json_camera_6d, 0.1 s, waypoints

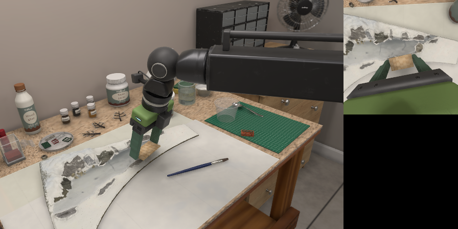R -73 85 752, -22 76 61, 57 -41 71, 74. Camera 482, -3 -88 -47
{"arm": {"position": [-0.073, 0.085, 0.752], "rotation": [-0.790, -0.509, 0.342, 0.571, -0.408, 0.712], "gripper": 0.074}}

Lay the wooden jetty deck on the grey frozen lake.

{"arm": {"position": [-0.163, 0.102, 0.727], "rotation": [-0.655, -0.590, 0.472, 0.734, -0.346, 0.585], "gripper": 0.069}}
